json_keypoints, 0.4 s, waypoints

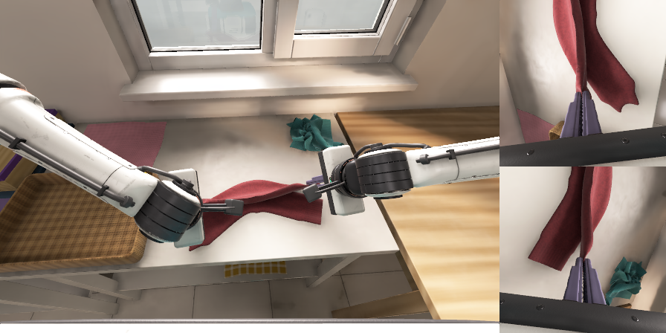R 447 -165 833, 49 9 -87, 85 17 50, 3. L 390 128 833, 49 11 -87, -85 -15 -50, 2. Base. Head 0 52. Camera 145 0 1299, 61 0 -79, 0 -100 0
{"right": {"points": [388.4, -176.3, 936.8, 437.0, -167.3, 826.8, 457.0, -163.4, 838.4]}, "left": {"points": [331.1, 115.6, 937.3, 380.4, 126.7, 827.9, 399.5, 130.2, 839.1]}, "base": [0.0, 0.0, 0.000], "head": [0.000, 0.909]}

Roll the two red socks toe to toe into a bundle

{"right": {"points": [328.7, -187.6, 887.5, 386.7, -175.8, 780.8, 420.3, -169.5, 809.0]}, "left": {"points": [270.6, 103.5, 887.1, 329.4, 115.6, 780.9, 363.0, 121.7, 809.5]}, "head": [-0.002, 0.909]}
